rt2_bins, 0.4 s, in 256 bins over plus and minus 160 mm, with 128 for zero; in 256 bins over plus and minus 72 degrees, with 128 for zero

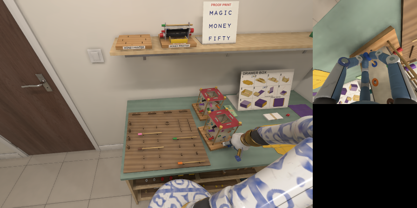R 413 -284 867, 38 1 -92, 78 53 33, 6, tips 0 -6 146, 18 10 145, -5 4 145. Base. Head -2 43. Camera 22 148 1563, 73 -2 -68, -3 -100 0

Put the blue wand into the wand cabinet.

0 133 128 128 128 128 128 255 128 128 128 128 128 128 128 128 128 128 128 128 128 128
